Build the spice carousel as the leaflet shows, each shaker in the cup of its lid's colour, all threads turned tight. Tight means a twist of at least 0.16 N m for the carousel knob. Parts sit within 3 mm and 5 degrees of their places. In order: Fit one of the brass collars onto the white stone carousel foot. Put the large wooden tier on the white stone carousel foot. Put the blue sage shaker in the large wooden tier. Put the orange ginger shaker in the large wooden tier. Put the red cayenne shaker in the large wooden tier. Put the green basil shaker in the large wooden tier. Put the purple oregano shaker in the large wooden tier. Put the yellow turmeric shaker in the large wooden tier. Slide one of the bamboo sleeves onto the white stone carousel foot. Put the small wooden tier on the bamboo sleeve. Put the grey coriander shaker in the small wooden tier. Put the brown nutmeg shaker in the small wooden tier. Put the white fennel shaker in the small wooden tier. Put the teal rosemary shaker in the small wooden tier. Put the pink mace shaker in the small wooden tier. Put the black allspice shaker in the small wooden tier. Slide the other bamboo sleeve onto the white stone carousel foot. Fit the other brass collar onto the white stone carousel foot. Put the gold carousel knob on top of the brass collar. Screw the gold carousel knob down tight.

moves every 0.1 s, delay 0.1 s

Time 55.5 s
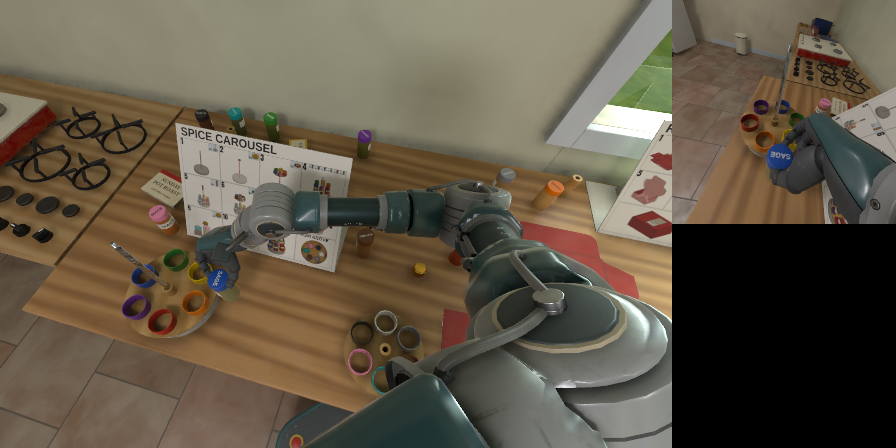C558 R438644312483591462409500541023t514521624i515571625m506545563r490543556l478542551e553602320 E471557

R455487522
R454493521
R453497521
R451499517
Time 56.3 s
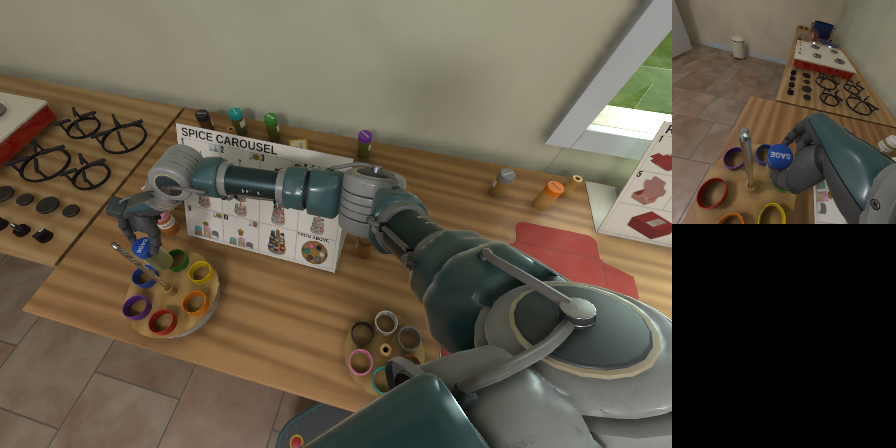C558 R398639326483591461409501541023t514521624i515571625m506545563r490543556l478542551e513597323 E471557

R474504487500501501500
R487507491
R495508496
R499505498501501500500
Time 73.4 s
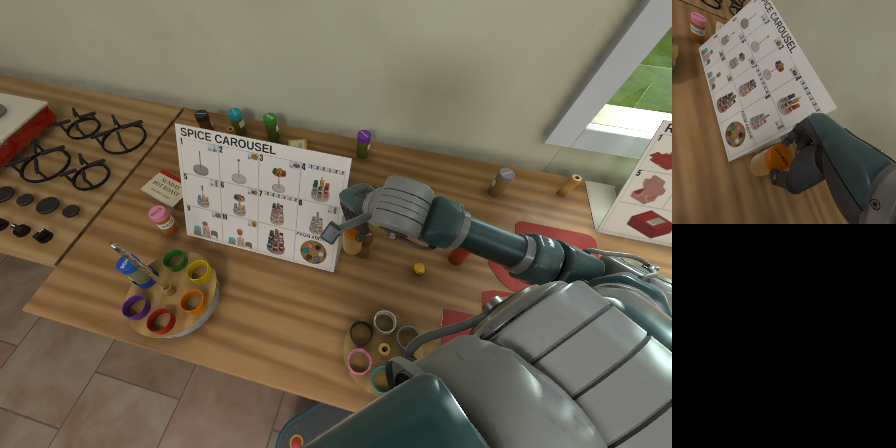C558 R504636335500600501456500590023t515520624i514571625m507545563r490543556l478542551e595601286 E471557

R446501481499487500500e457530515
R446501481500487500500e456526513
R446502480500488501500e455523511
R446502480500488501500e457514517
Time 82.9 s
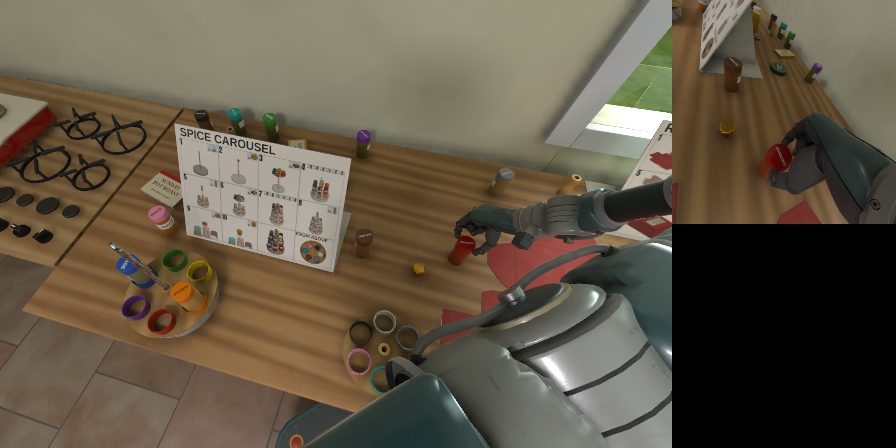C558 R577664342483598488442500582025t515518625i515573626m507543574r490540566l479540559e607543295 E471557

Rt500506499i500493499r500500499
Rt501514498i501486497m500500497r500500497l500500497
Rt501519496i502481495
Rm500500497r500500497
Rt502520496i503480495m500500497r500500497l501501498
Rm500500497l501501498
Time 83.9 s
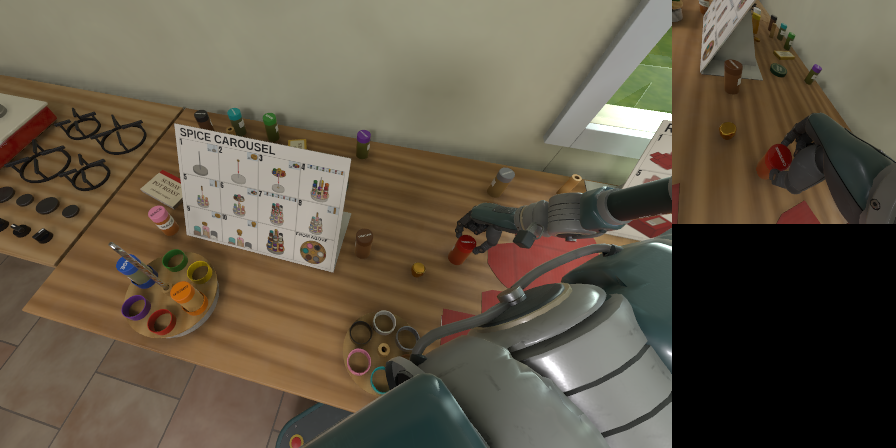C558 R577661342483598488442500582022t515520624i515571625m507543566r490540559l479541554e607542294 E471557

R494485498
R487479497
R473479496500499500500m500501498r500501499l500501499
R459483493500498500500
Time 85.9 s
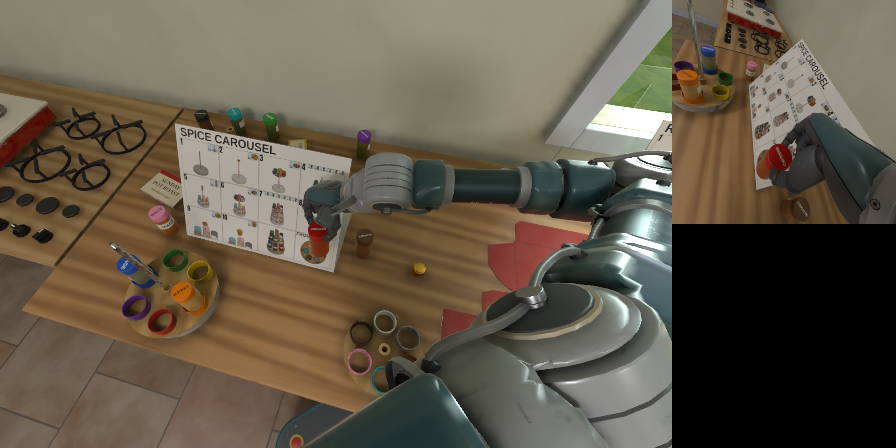C558 R487634333485598485432500573023t515520624i515571625m507545563r489543556l478542551e595575309 E471557

R456494498
R466495498500499500500
R477496497
R486497498
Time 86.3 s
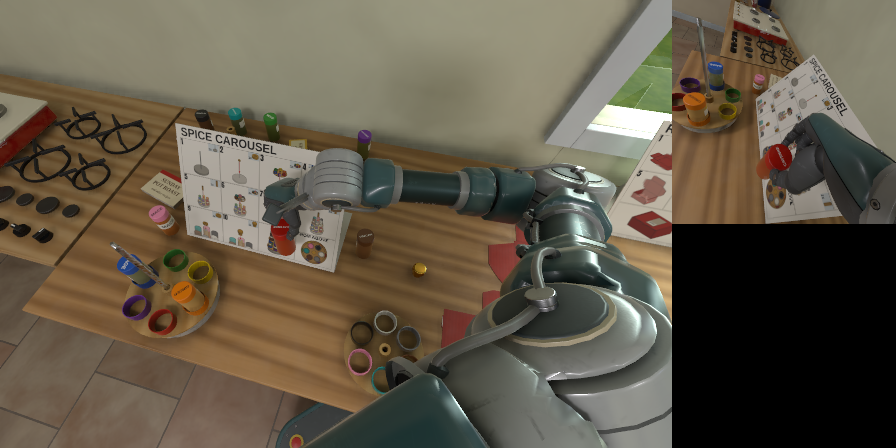C558 R470632333485598485430500572023t515520624i515571625m507545563r489543556l478542551e579589316 E471557

hold
R499499499
hold
hold
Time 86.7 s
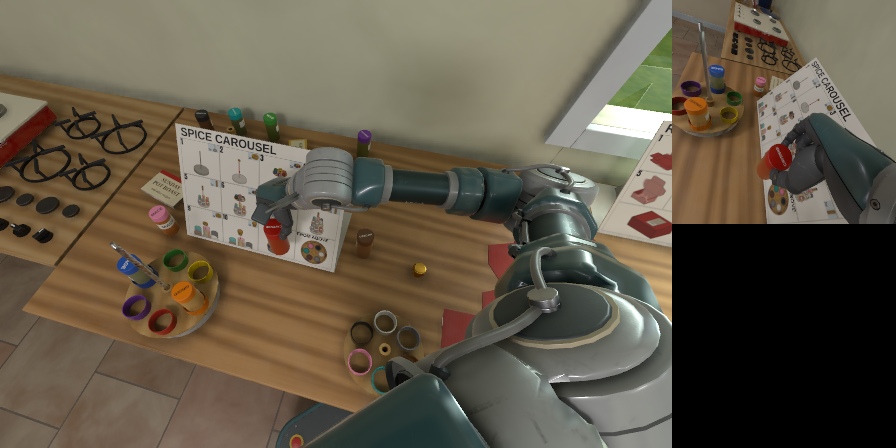C558 R468631333485598485431500572023t515520624i515571625m507545563r489543556l478542551e575591318 E471557

R490494492
R479490484500501500500
R467490474500502500500
R459492468500503500500
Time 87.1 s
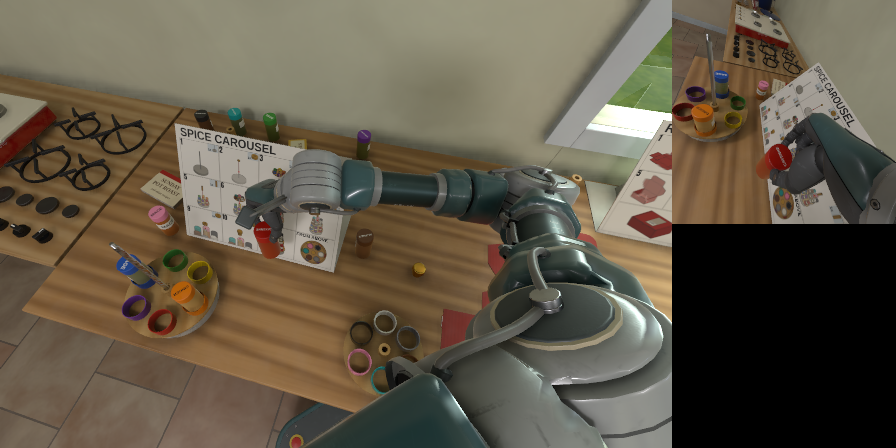C558 R462629329485598486431500573023t514520624i515571625m507545563r489543556l478542551e570593319 E471557

R455491465499503501500
R454490465499503501500
R455491465500503500500
R455491465500503500500
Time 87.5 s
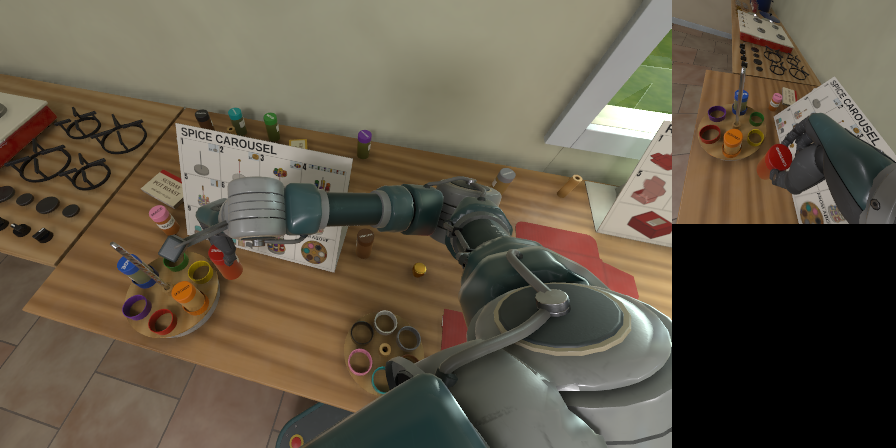C558 R443625315483597485434500576023t514520624i515571625m507545563r489543556l478542551e549602321 E471557

R454491466500503501500
R454492466499503501500e443500496
R455499467500503501500e446488501
R457508470500503500500e450478505
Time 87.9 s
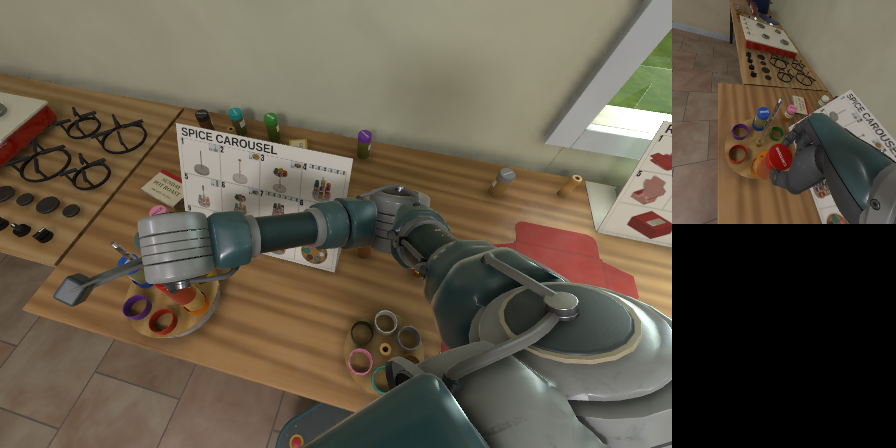C558 R424622301482597485438500578023t514520624i515571625m507545563r489543556l478542551e523605320 E471557

R461521480501503499500e460475506
R467530491501503499500e469476504
R477534500e480479505
R485532504500501500500e487484504
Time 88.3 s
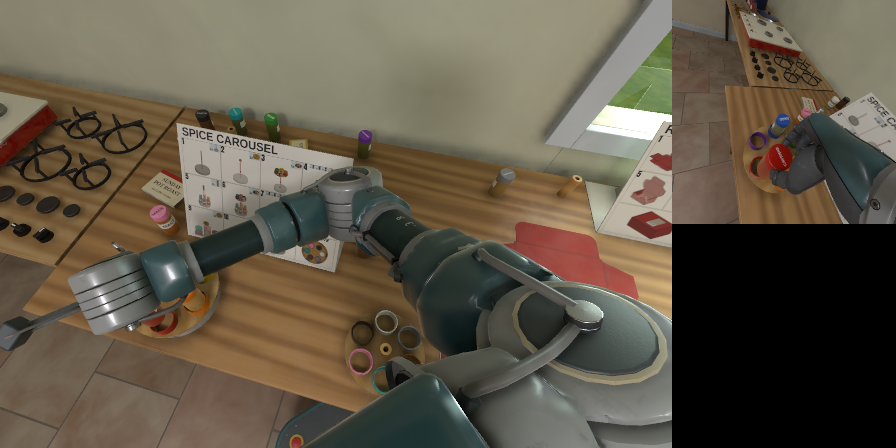C558 R409632294483598488441500581023t514520624i515571625m507545563r489543556l478542551e506596322 E471557

R493524503e494493502
R498514501500500500500
hold
R501501499
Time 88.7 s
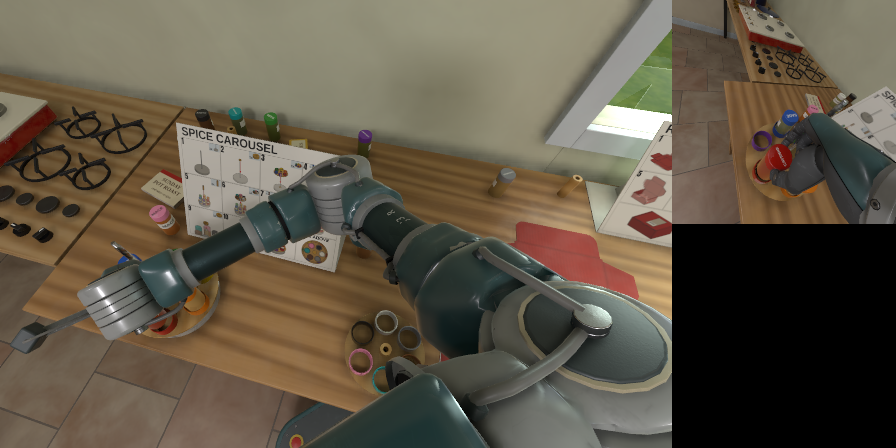C558 R406641296483598488442500581023t514520624i515571625m507545563r489543556l478542551e502592323 E471557

hold
hold
R500504500
R500508501
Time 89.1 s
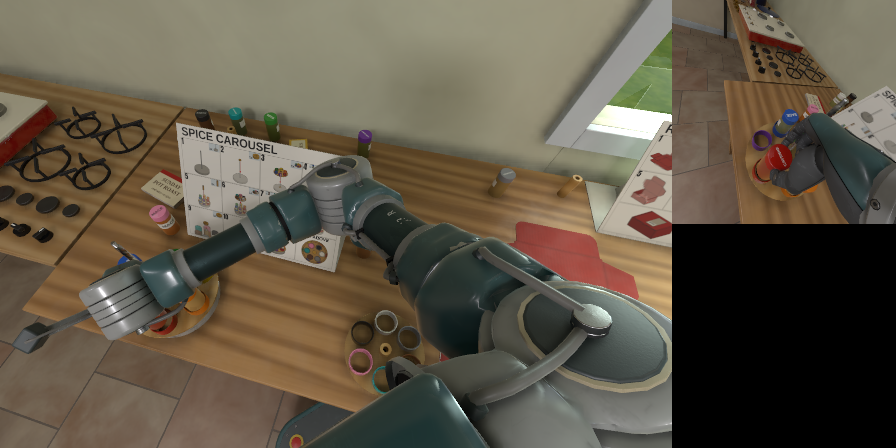C558 R406641296483598488442500581023t514520624i515571625m507545563r489543556l478542551e502592323 E471557

R500511502
R500510501
R500511499
R500513499
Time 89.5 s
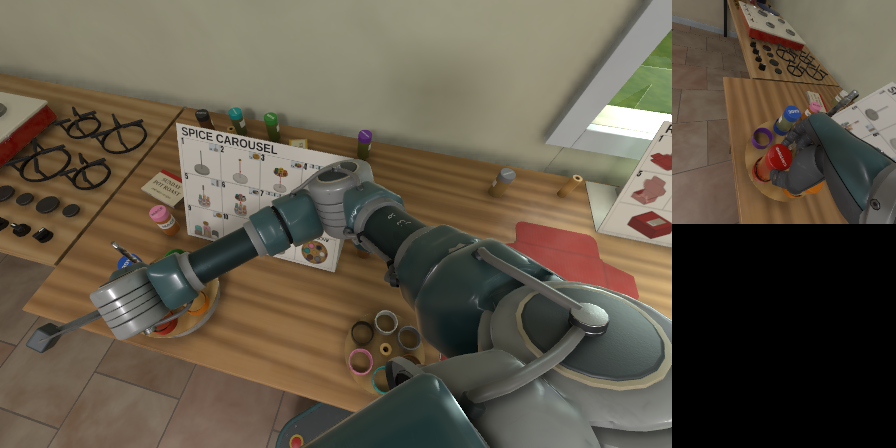C558 R406646297483598488442500581023t514520624i515571625m507545563r489543556l478542551e503593322 E471557

R500513498
R500510498
R500505499
hold
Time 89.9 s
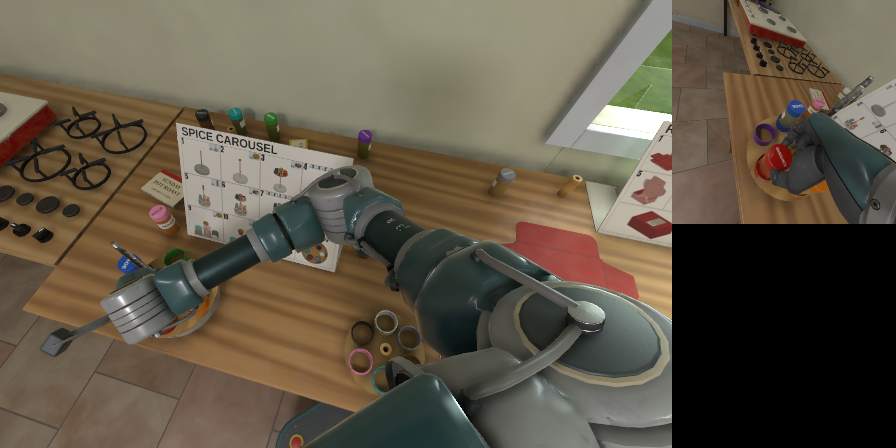C558 R406651296483598488442500581023t514520624i515571625m507545563r489543556l478542551e503595321 E471557

hold
R500501499500501500500t500510498i501490498
Rt500500501i500499500
Rt500499500i500501500
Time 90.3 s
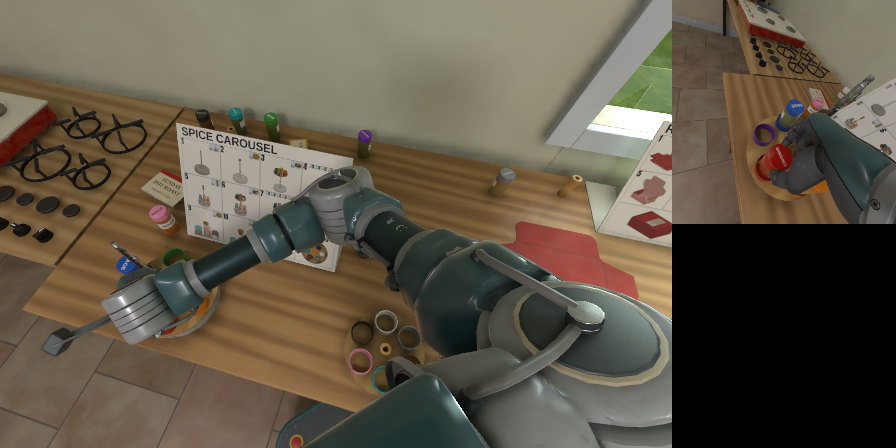C558 R406651296483598488443500582024t514519624i515571625m507545563r489543556l478542551e503596321 E471557

Rt500499500i500502500
Rt500499499i500503500
R500499499t500498500i500503500
R500492499t500493500i500508500m500499504r500498504l501498502
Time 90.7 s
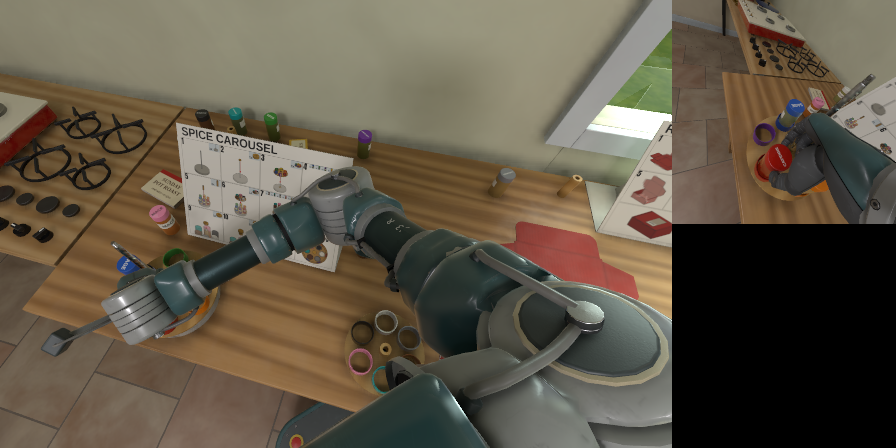C558 R406651297483598488443500582028t514517624i515573625m507545563r489543556l478542551e503596321 E471557

R500486499t501495500m500499506r500499503l500499503
R500486499t501498500m500500506r500498507l501498506
R501489498m500500506
R506487498500501500500t500499500i500502500m500499505r500500504l500500503
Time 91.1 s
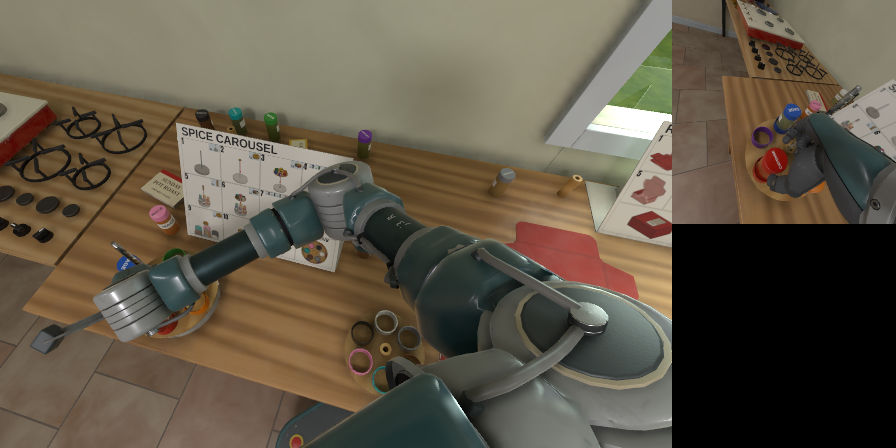C558 R406647296483598488443500582036t515512624i514581625m507544569r490541562l478540556e503594322 E471557

R513485498500502500500t500499500m500499504r500500502l500500502
R524489500500504500500r500500502e517501506
R532497506500505500500
R531500521500507500500l501500501
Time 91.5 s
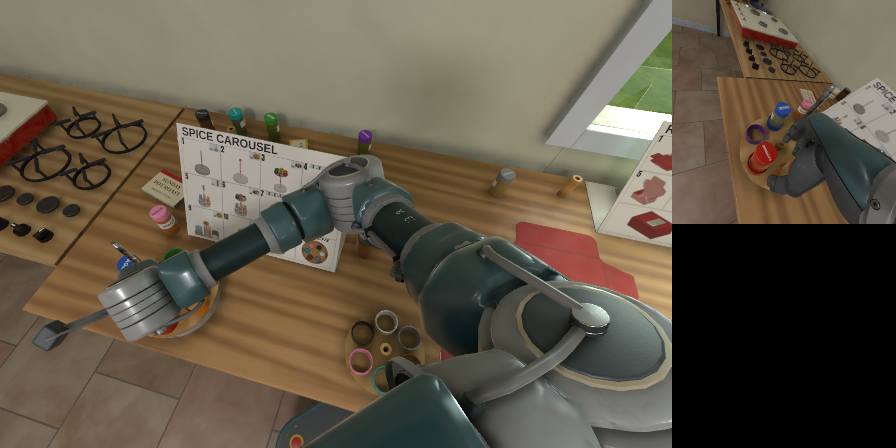C558 R414642297482598489446500584037t515511624i514582625m507543574r490541565l478539559e507593324 E471557

R524499537500507500500r500500501
R516499548500507500500
R511501553500507499500
R509501554500508499500
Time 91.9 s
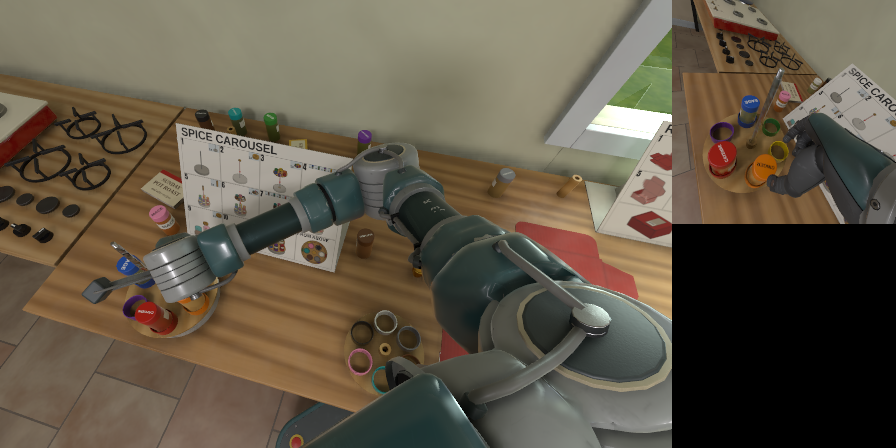C558 R423642314481598490455500589037t515511624i514582625m507543574r490541566l479539559e519591329 E471557

R508502553500508500500
R507502546501507500500
R506502537501505500500
R504501524501503500500
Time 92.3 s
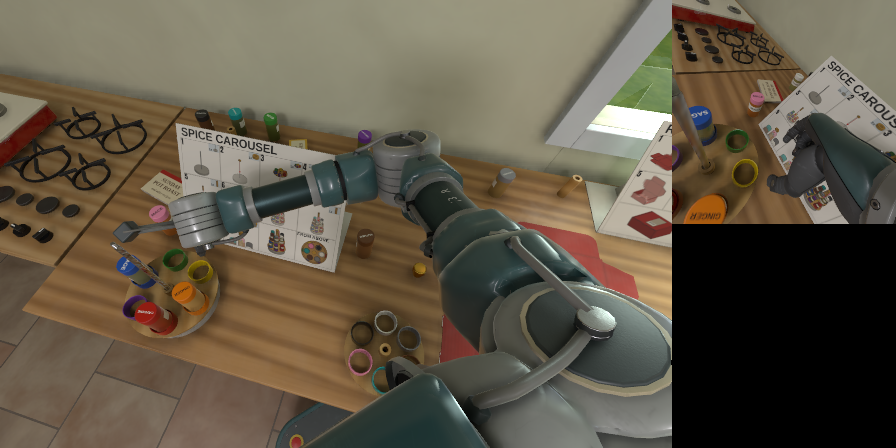C558 R426643335480598492465500594037t515511624i514582625m507543574r490541566l479539560e526587332 E471557

R503501513500502500500
R501500504
hold
R499499499
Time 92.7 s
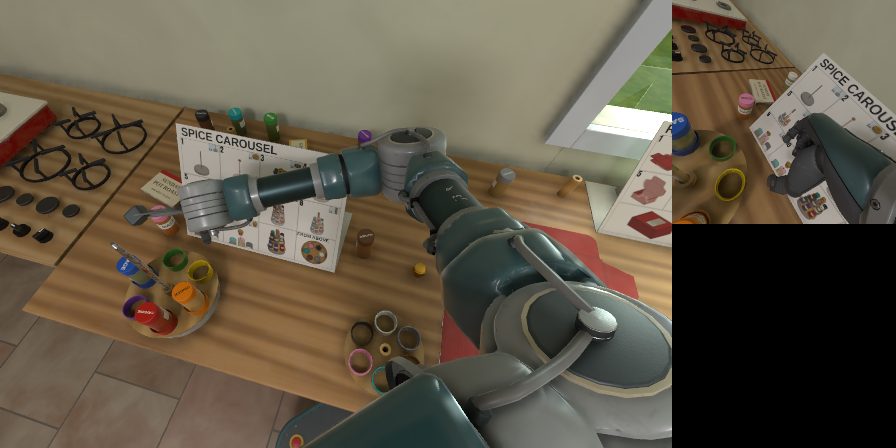C558 R427644341480598493467500594037t515511624i514582625m507543574r490541566l479539560e528586332 E471557

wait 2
B505502501
B512507501
B522513502
B531518503
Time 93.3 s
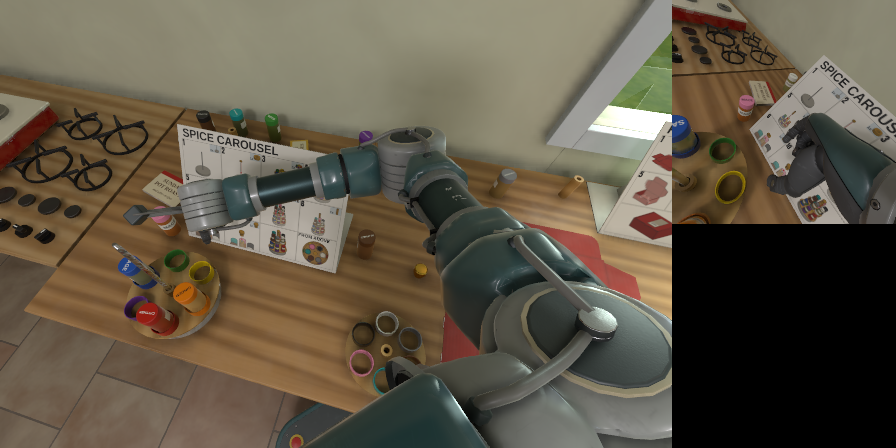C557 R426643341480598493467500594037t515511624i514582625m507543574r490541566l479539560e526586333 E471557

B538522504
B543525505
B547527505
B549528505
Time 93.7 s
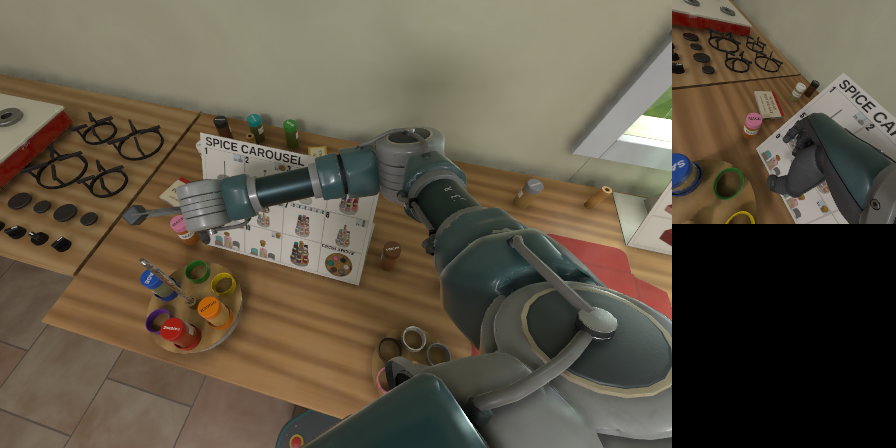C558 R426644341480598493467500594037t515511624i514582625m507543574r490541566l479539560e527586332 E471557

B549528504
B547528505
B543526505
B538523504
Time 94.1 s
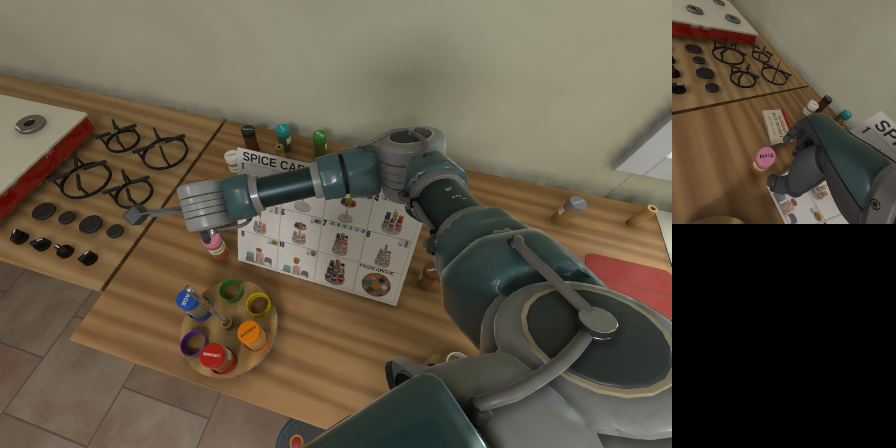C558 R427644341480598493467500594037t515511624i514582625m507543574r490541566l479539560e528586332 E471557

B533518503
B525514502
B517509502
B507505501
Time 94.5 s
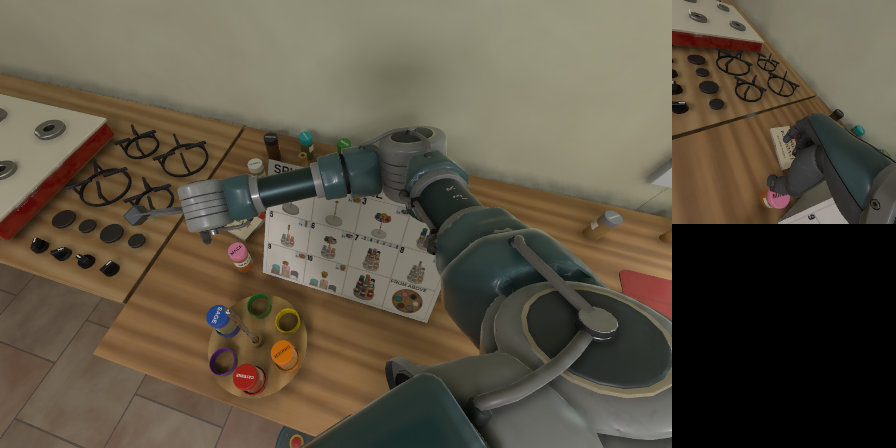C558 R428644340480598493467500594037t515511624i514582625m507543574r490541566l479539560e529586332 E471557

hold
hold
hold
hold
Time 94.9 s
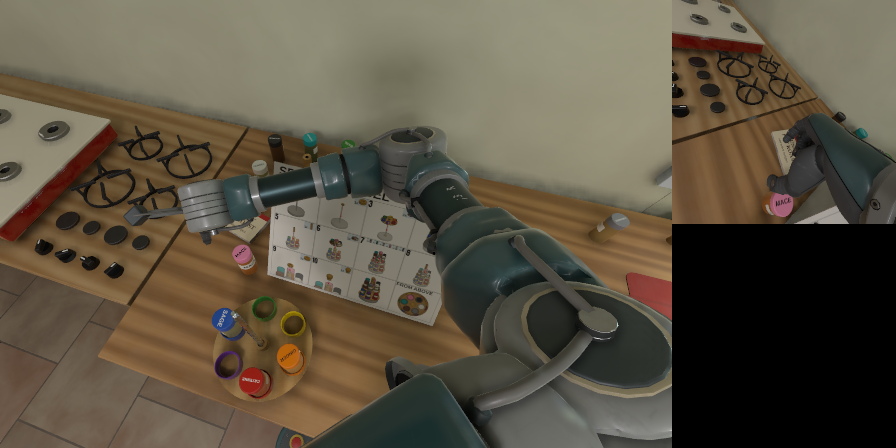C558 R427643340480598493467500594037t515511624i514582625m507543574r490541566l479539560e528586332 E471557

hold
hold
hold
hold
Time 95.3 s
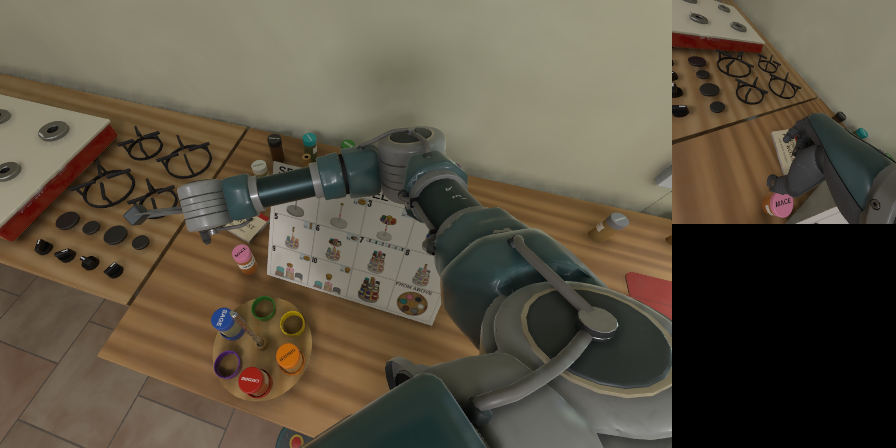C558 R427644341480598493467500594037t515511624i514582625m507543574r490541566l479539560e527586332 E471557

hold
R504493507501501499500
R510487517501502499500
R518486530501504498500
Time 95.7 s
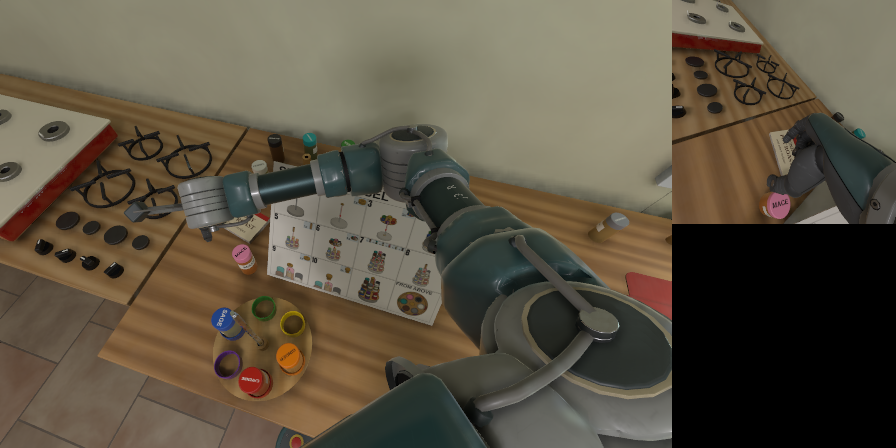C558 R428642343481598494468500595037t515511624i514582625m507543574r490541566l479539560e528585333 E471557

R525490539501505497500
R527491545501505497500
R527492546501505497500
R529493545501506497500
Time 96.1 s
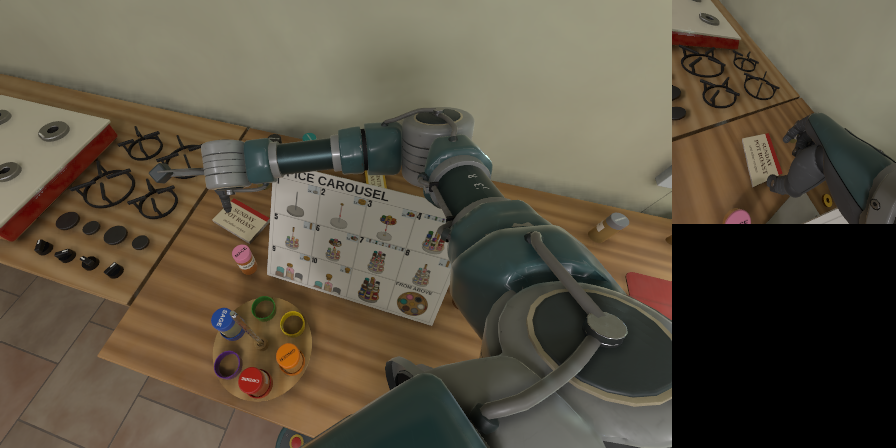C558 R438638360484599496474500597037t515511624i514582625m507543574r490541566l479539560e535580335 E471557

R531495544501506498500
R534500542500506499500
R536505540500506500500
R538509538500506500500
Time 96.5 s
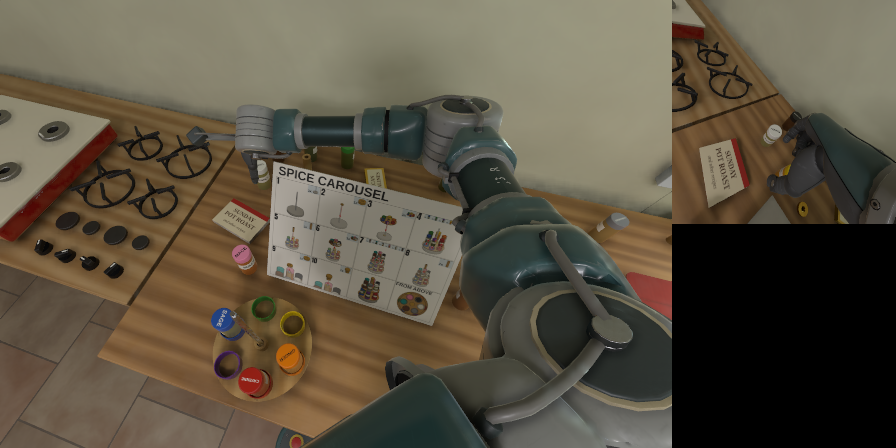C558 R452637379486599497483500599037t515511624i514582625m507543574r490541566l479539560e543576336 E471557

R539511535501506500500
R541512533501506501500
R542513532500506502500
R542513532500505502500
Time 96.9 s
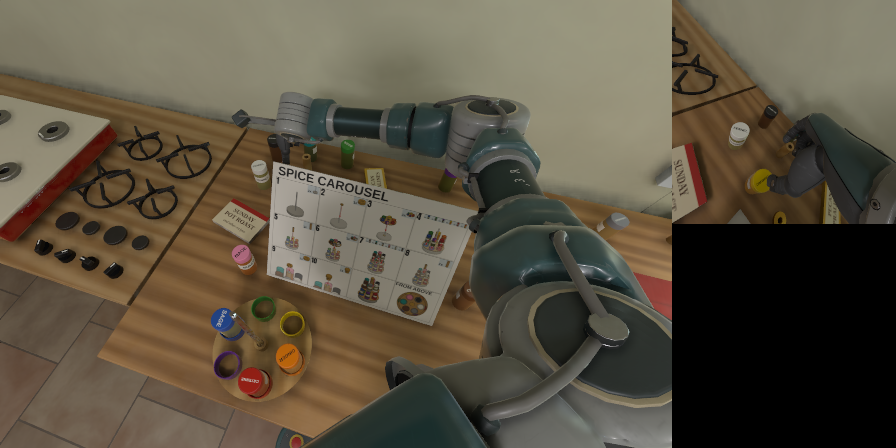C558 R469642395485599499491500600037t515511624i514582625m507543574r490541566l479539560e551575334 E471557

R542512532501505502500
R543512532501506502500
R543511532500506502500
R543509532500506501500
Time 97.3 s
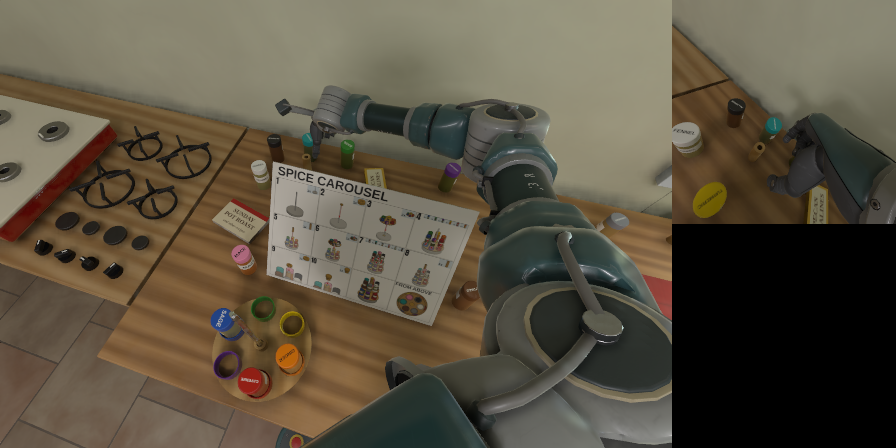C558 R487648410482598500499500600037t515511624i514582625m507543574r490541566l479539560e557576333 E471557

R541508531501505501500
R535510526501504502500
R527512519501504501500
R515512510
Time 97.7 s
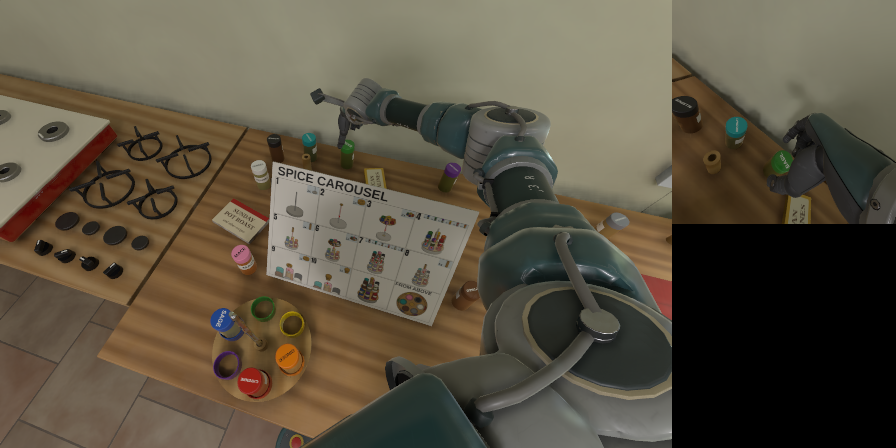C558 R503652423479598501506500600037t515511624i514582625m507543574r490541566l479539560e557577332 E471557

R506509503500501500500
R501504499
hold
R500499498
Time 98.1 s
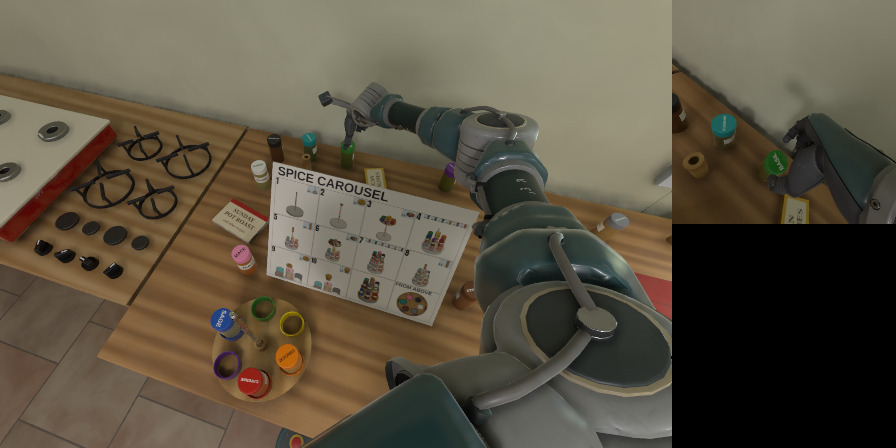C558 R506656425479598501508500600037t515511624i514582625m507543574r490541566l479539560e555579332 E471557

hold
R500500498
R501505499
R503511499t500503500i500497500
R503514499t500505500i500495500
R502513498
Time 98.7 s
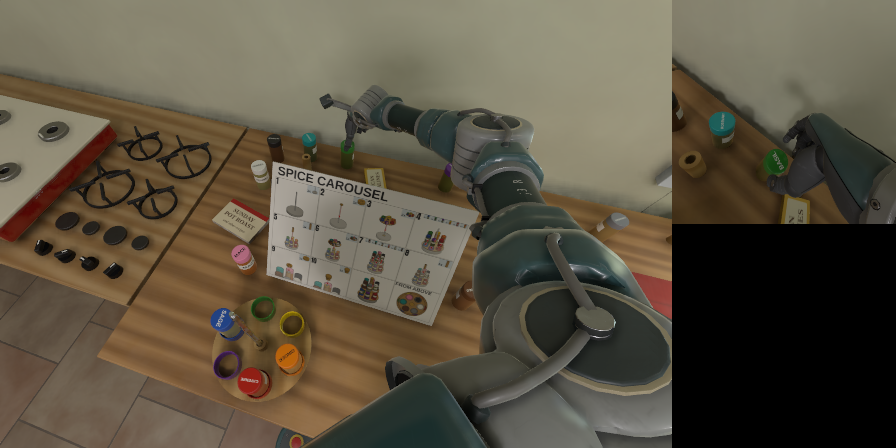C558 R506659425479598501508500600036t515512624i514582625m507543574r490541566l479539560e553581332 E471557

R500510498t500504500i500495500
R500507498t500504500i501495500
Ri501495500
Rt500504500i500495500
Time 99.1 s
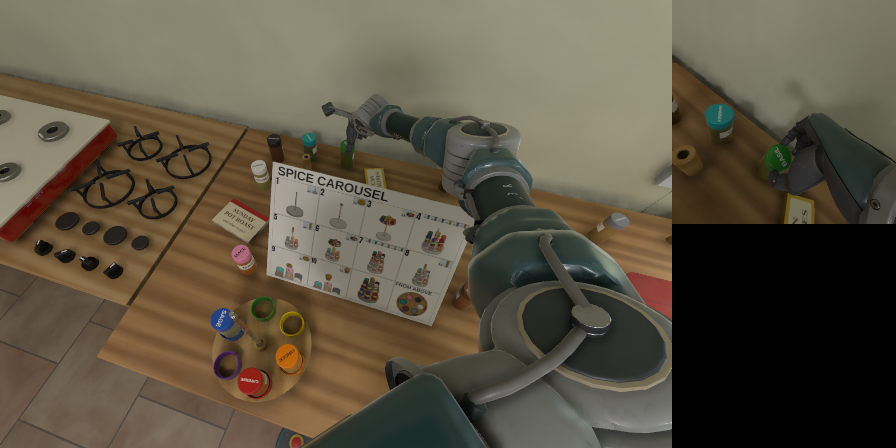C558 R507664425479598501508500600027t515517624i515575625m507543574r490541566l479539560e550583331 E471557

Rt500504500i500495500
Rt500502500i500497500
Rt500509498i501491498m500500498r500500498l500500499
Rt501517497i502484496m500500497r500500497l500500497
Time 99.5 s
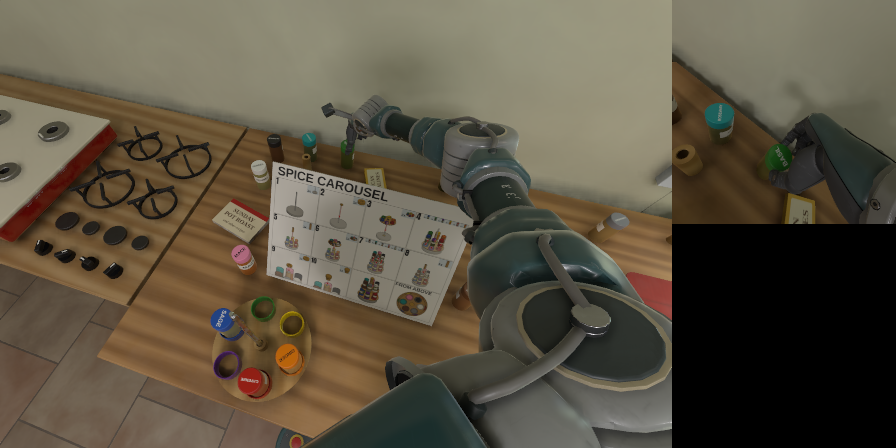C558 R507664426479598501508500600024t515518625i515572626m507543574r490541566l479539559e550583332 E471557

Rt501519496i502482495m500500497
Rt502520496i503481495m500500497r500500497l501501497
Rm500500497r500500497
Rm500500497l501501498
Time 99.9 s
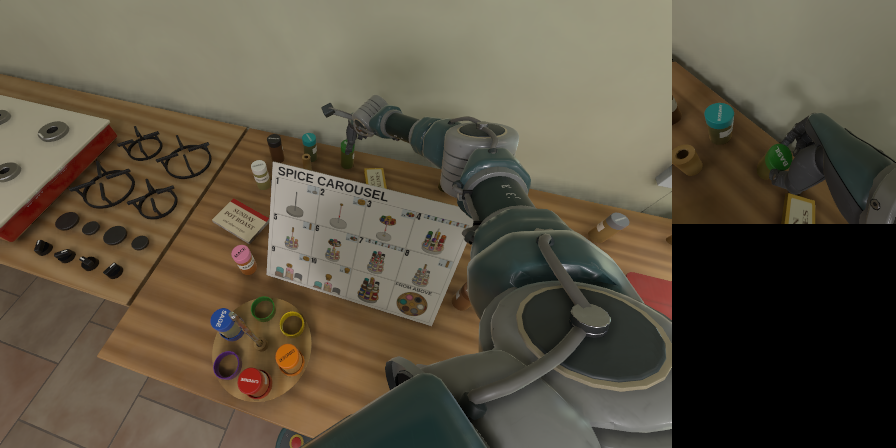C558 R507664425479598501508500600022t515520624i516571625m507543570r490541562l479540556e550583331 E471557

R500498496m500500497r500500497l500500498
R499497496
Ri501481495m500500497r500501497l500500498
hold
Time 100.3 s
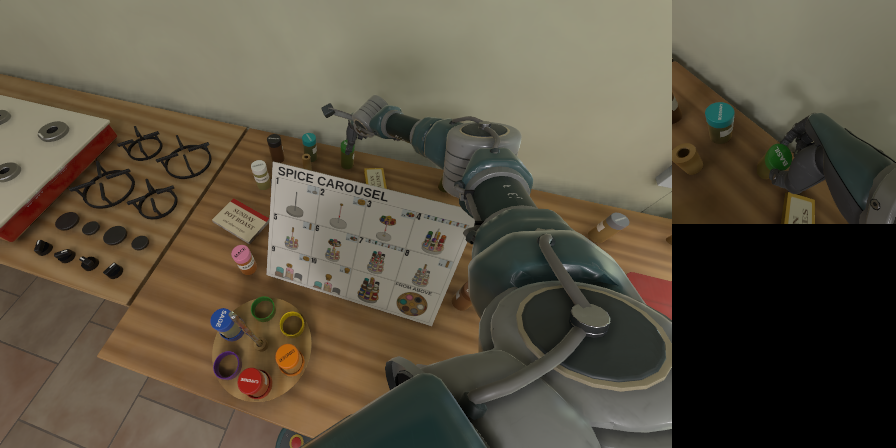C558 R507664425479598501508500600022t515520624i516571625m507544566r490541559l479540554e551583331 E471557

Rm500501497r500501498l500501498
hold
R500496497
R500492497m500501499r500501499l500501499
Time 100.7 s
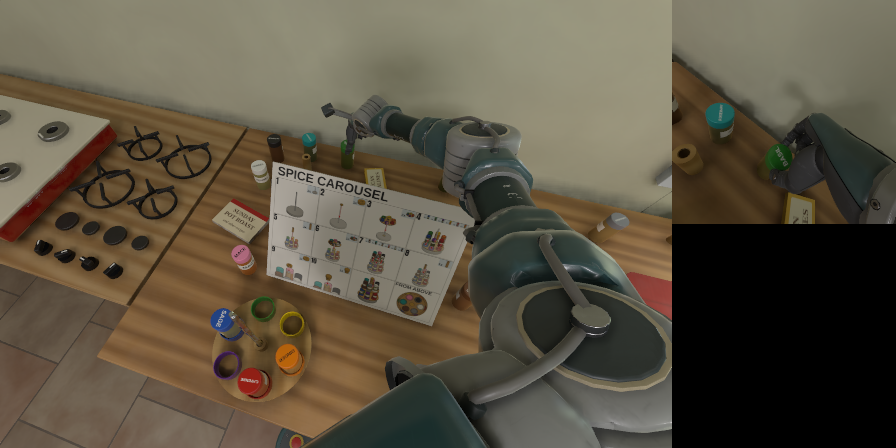C558 R507664425479598501508500600023t515520624i515571625m507544563r490542557l478541552e551583331 E471557

R500489498
R500490498
R497487495500499500500
R491478491500497500500
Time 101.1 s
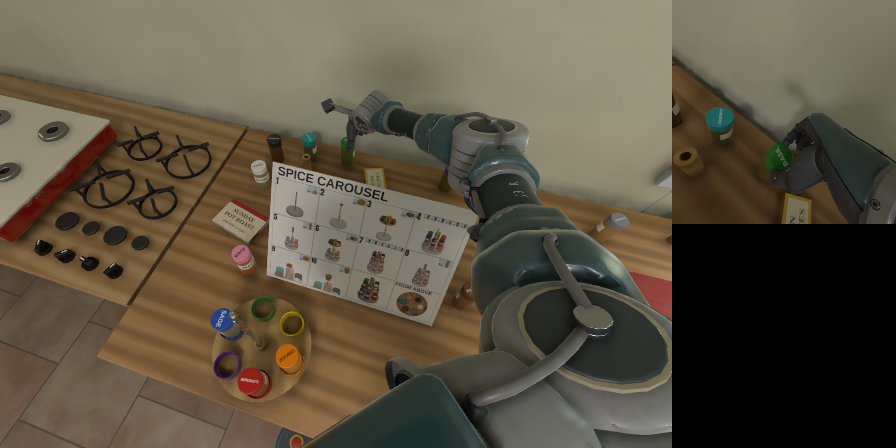C558 R507660425479598501508500600023t515520624i515571625m507545562r490542556l478542551e553582332 E471557

R482472484501494499500
R472471475500490498500
R463474468500487497500
R459475466500486497500
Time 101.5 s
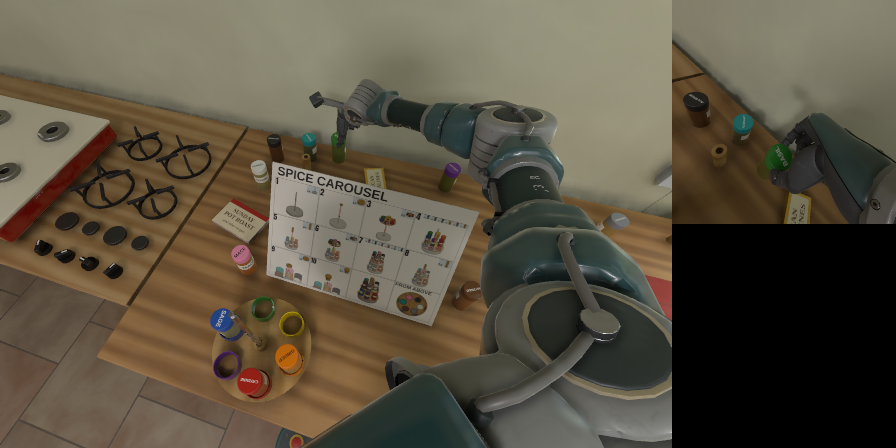C558 R498650417481598500497500600023t515520624i515571625m507545562r490542556l478542551e559577332 E471557

R458477465500485498500
R459477466500485498500
R459478466500486498500
R457479466500486499500
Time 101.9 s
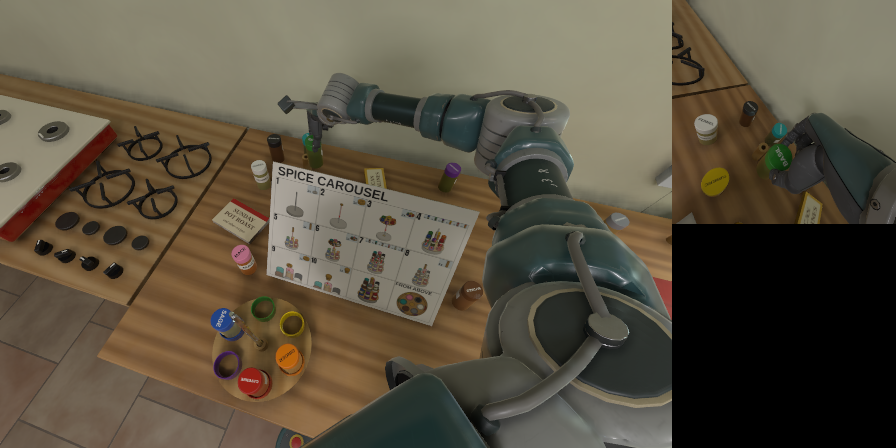C558 R481640403485599497476500597023t515520624i515571625m507545562r490542556l478542551e560573332 E471557

R456481466500486499500
R455482466500487499500
R457485464500487499500
R459487461500486499500
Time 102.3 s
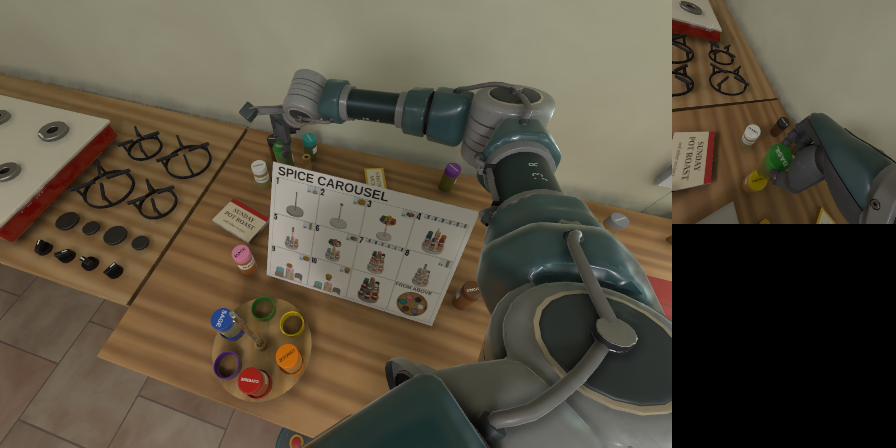C558 R463633389488599494457500590023t515520624i515571625m507545562r490542556l478542551e555571334 E471557

R465490457500485500500
R471493452500485501500
R479497447500485501500
R486500445499485501500
